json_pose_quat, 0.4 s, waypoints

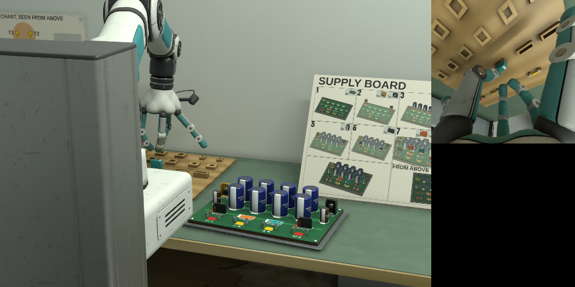R 736 233 84, -8 8 -99, -100 2 8, 21, tips 0 -19 147, 113 -37 129, 11 15 147, -11 15 147, -112 -36 130. Base. Camera -782 -509 607, 89 34 -30, 35 -94 -1
{"arm": {"position": [0.736, 0.233, 0.084], "rotation": [0.001, 0.698, -0.714, -0.057], "gripper": 0.021, "thumb": [0.000, -0.019, 0.147], "index": [0.113, -0.037, 0.129], "middle": [0.011, 0.015, 0.147], "ring": [-0.011, 0.015, 0.147], "little": [-0.112, -0.036, 0.130]}, "base": [0.000, 0.000, 0.000]}

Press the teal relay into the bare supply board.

{"arm": {"position": [0.742, 0.238, 0.073], "rotation": [-0.004, 0.704, -0.708, -0.058], "gripper": 0.022, "thumb": [0.000, -0.019, 0.148], "index": [0.113, -0.037, 0.128], "middle": [0.011, 0.016, 0.147], "little": [-0.113, -0.037, 0.129]}}
